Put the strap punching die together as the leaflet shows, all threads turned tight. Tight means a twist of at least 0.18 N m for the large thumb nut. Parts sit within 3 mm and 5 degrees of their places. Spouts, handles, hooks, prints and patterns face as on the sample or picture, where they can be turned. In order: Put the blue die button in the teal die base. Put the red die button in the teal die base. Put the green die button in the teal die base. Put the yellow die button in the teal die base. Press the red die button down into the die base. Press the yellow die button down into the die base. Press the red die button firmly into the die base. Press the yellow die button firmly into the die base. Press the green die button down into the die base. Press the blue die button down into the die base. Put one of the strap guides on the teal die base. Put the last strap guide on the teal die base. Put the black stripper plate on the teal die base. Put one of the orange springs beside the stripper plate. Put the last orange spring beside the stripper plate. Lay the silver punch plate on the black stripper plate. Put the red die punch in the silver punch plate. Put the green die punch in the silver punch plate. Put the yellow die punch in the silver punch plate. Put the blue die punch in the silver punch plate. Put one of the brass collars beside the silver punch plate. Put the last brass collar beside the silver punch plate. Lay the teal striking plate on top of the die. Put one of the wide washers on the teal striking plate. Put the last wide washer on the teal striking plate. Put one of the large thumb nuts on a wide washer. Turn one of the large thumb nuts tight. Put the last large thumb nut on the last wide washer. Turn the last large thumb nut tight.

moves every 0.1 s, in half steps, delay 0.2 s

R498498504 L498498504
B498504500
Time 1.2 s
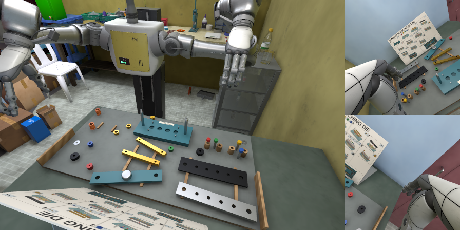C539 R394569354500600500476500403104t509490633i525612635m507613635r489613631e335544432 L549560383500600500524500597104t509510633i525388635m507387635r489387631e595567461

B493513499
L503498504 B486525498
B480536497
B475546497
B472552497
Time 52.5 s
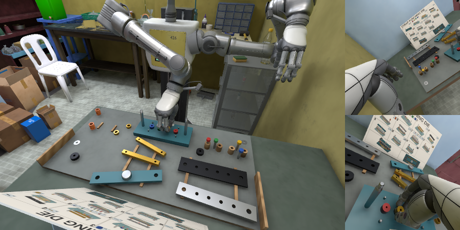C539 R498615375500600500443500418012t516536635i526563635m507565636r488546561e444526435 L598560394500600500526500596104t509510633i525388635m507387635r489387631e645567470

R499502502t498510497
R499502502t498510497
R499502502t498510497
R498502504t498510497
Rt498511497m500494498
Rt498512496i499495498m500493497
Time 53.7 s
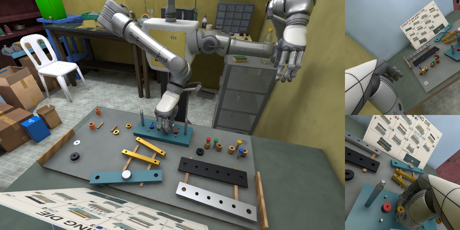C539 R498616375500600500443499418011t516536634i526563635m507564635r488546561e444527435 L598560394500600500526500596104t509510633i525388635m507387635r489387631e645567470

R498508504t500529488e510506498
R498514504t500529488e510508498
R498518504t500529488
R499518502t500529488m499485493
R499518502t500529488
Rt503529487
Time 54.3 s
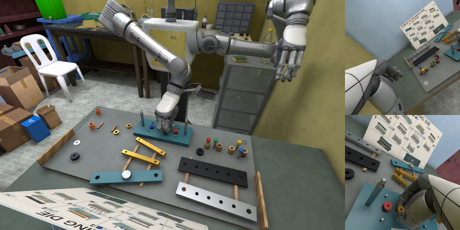C539 R498617375499600499443499418010t516537634i526562635m507564635r488546561e445527435 L598560394500600500526500596104t509510633i525388635m507387635r489387631e646567470

R498512504t503529487
R498506504t503529488i497486494
R498502504t503529488
R498498504t503529488
R498498504t503529488
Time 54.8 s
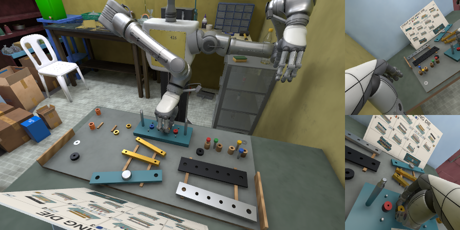C539 R498617375499600499443499418010t516538633i526563635m506564635r488546561e445527435 L598560394500600500526500596104t509510633i525388635m507387635r489387631e645567470

Rt503529488
Rt503526489i497487495m500486493
Rt502525490i498488495m500487494r500501499
Rt501516495i498492498m500492497
Rt500506499i499497499m499497499r501500500
Rt500500499i499500500m499500500r500499501
Rt500500499i500500499
Rt500500499i500501500m500500499
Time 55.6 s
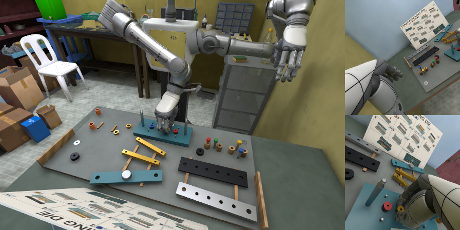C539 R498616375499600500443499418012t516537634i526564635m506565636r489547560e444526435 L598560394500600500526500596104t509510633i525388635m507387635r489387631e646567470

Rt500499500m500501500
Rt500498500i500503500m500503500
Rt499493501i500507500m500507500r500499503
Ri499509500m501507500r500499506
Ri500505500m501504500r501498507
Rr501499506
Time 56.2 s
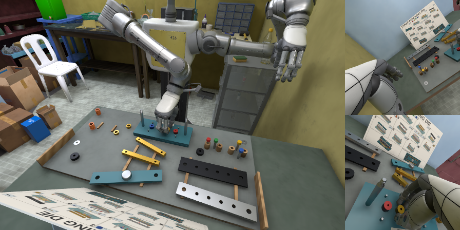C539 R498617375499600500443500418022t515532634i526569635m506570635r488545562e444526435 L598560394500600500526500596104t509510633i525388635m507387635r489387631e645567470

Ri500499500r501499505
hold
hold
R499498502
R499492502
R499484502
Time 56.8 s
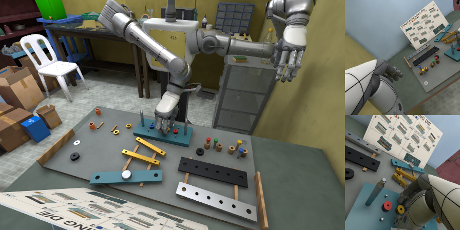C539 R498617375500600500443500418028t515529634i526572635m507573636r490544571e444526435 L598560394500600500526500596104t509510633i525388635m507387635r489387631e645567470

R504474502
R512470499
R523472493
R534480489
R528496493
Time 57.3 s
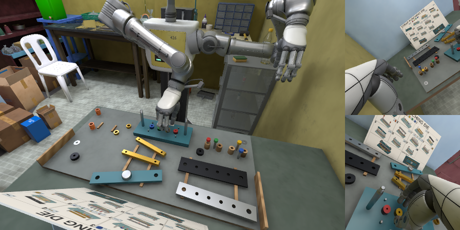C539 R500611374500600500443500418028t515529634i526572635m507573636r490544571e445524435 L598560394500600500526500596104t509510633i525388635m507387635r489387631e646567470

R514510498
R502510501
hold
hold
hold
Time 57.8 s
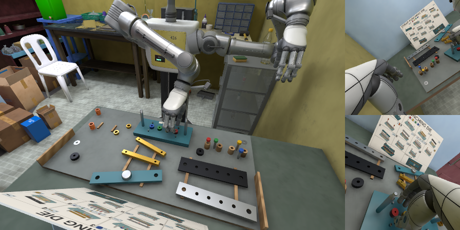C539 R505612372499600500443500418028t515529634i526572635m507573636r490544571e450526435 L598560394500600500526500596104t509510633i525388635m507387635r489387631e646567470

Ri500501500
R499498502t501508500i501511501m500505502r500500502
Rt506532495i503537498m500527505r499499517
Rt511558481i503563484m499563496r496527551
Rt513564470i502566471m498576480r493582551
Rt510546473i500542476m498564470r493606520
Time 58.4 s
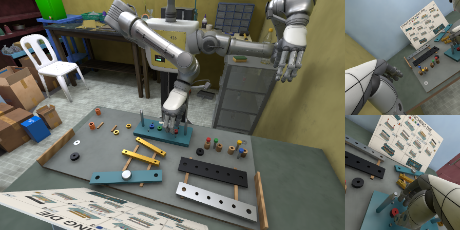C539 R505612372500600500443500418030t516538634i527586636m507581638r490543575e450527435 L598560394500600500526500596104t509510633i525388635m507387635r489387631e646567470

Rt506524482i500521482r495588483
Rt501506495i500505496m499508493r499533484
Rt499496503i496490510m499492507r500507494
Rt497485501i490457528m499447524r501479513
Rt496469492i490423529m500402503r504425513
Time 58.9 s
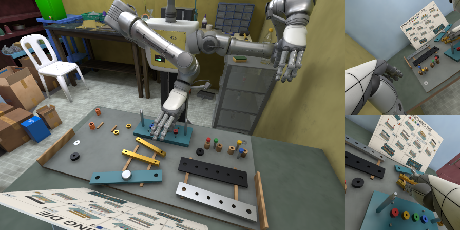C539 R505612372500600500443500418040t530602604i529652607m505664612r481652610e450527435 L598560394500600500526500596104t509510633i525388635m507387635r489387631e646567470

Rt495455480i495415515m502401466r507398477
Rt495455479m503437448r507419451
Rt496461474i502458498m502480464r504466448
Rt497466471i503467497r501495475
Rt497467470i504471497r500500491
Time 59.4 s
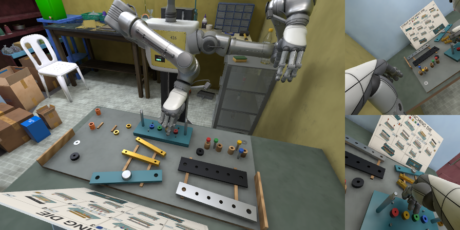C539 R505612372500600500443500418000t525581617i514592638m506551597r488548598e450527435 L598560394500600500526500596104t509510633i525388635m507387635r489387631e646567470

Rt498467469i504473496m500499497
R500502504496500503500t498470464i503479495
R502504505491500505500t500486474i502486496m500499497
R504506506490500507500t499494496m500500498
R504506506490500507500t500498498i500497499
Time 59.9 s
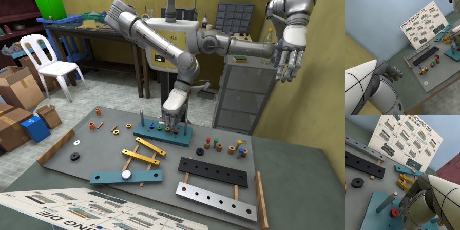C539 R505612372499600499443498418000t522552594i517561635m507547583r489544572e451526435 L598560394500600500526500596104t509510633i525388635m507387635r489387631e646567470

R500508504t500499498m500501499
R498510504
R498512504
R501514503t500501499
R500522504i499500500
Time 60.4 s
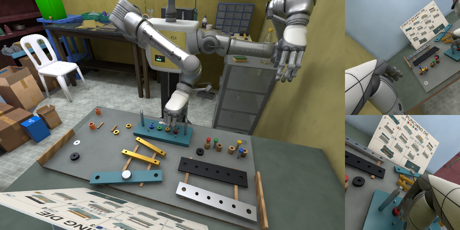C539 R505614373495600493443491418000t522546588i518555633m507547581r489544572e454526436 L598560394500600500526500596104t509510633i525388635m507387635r489387631e646567470

R500526504i500499500
R500528504
R501532507i500498500
R503532508i500497499
R503530508504500500500i501494498
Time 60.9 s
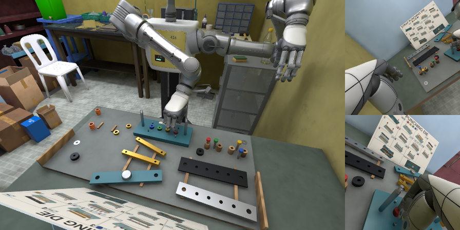C539 R505616372495599491443490419000t522547587i519554632m507547581r489544571e455528435 L598560394500600500526500596104t509510633i525388635m507387635r489387631e645567470

R503520508i501492497
R505506509t500501500i501490497
R505494509i502489496
R500484509
R486480511i501493497
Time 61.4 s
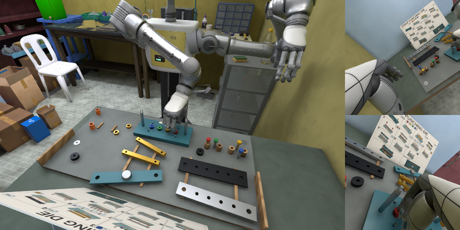C539 R505616372495600492442490419000t522547587i519553632m507547581r489544571e455528435 L598560394500600500526500596104t509510633i525388635m507387635r489387631e645567470

R472480513i498508505
R463486514i498510506
R461488513
R473500510i499505503
R486512507i499504502
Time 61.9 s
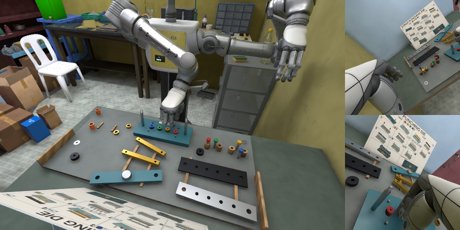C539 R501612374495600493443491419000t523548587i519549632m507547581r489544571e450523436 L598560394500600500526500596104t509510633i525388635m507387635r489387631e646567470

R494516504i499502501
R496514503i500499500
R499512502
R499518502i500498500
R499524502i500498500
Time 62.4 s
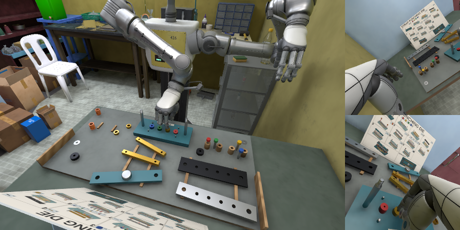C539 R497614375495600493443491419000t523548587i518554635m507547580r489544571e447523436 L598560394500600500526500596104t509510633i525388635m507387635r489387631e646567470

R498528504
R499530506
R501534507i500498499
R501536507
R501534507
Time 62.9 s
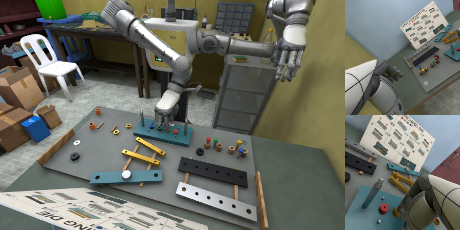C539 R497615375495599491442490419000t523548587i518552635m507547580r489544571e447524436 L598560394500600500526500596104t509510633i525388635m507387635r489387631e645567470

R503524508i500499500
R503512508i500501500
R503500508i500499500
R498488508i501497499
R486482511i501494498
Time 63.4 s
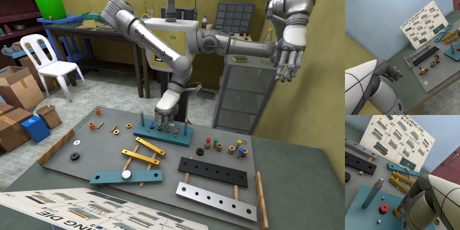C539 R497615375495600491442490419000t523548587i518552635m507547580r489544571e447524436 L598560394500600500526500596104t509510633i525388635m507387635r489387631e645567470

R473480512i500499500
R463486514
R459490512
R471502511i500501500
R486510507
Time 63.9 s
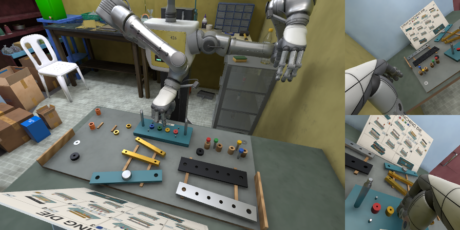C539 R492612377495600493443491419000t522548587i519550634m507547580r489544571e442520437 L598560394500600500526500596104t509510633i525388635m507387635r489387631e646567470

R494510504
hold
hold
hold
R521494497
